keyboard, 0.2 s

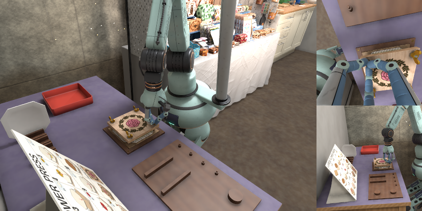R -13 496 648, 0 100 0, -100 0 -2, 3, tips 0 -11 143, 3 2 139, -13 6 145. Base. Camera 560, 1 54 84, 100 -1 0

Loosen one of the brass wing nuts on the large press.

> d1 s1 q9 x3 thumb 0 -4 2 index 5 3 3 middle -6 3 4
